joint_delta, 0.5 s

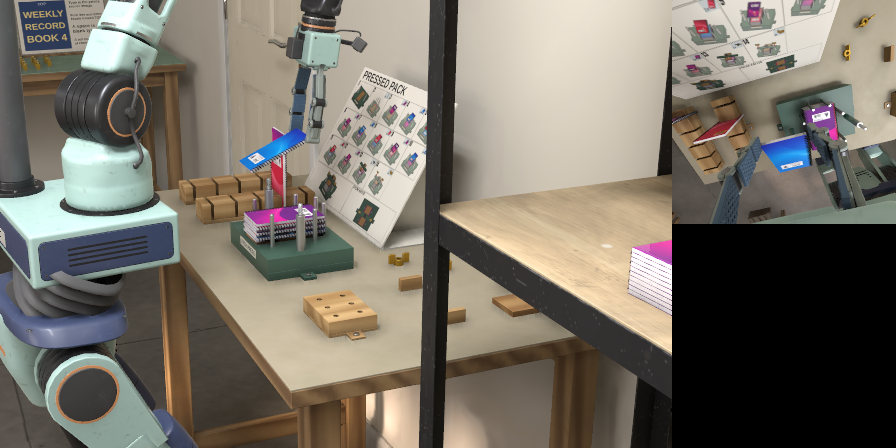R joints -22 28 -1 92 5 67 27, 473 201 213, -15 3 -99, -13 -99 -1, 78. Torso joints 362. Camera -421 -1491 662, 47 82 -32, 87 -49 0

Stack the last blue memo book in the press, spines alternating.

R618623497444535629369494
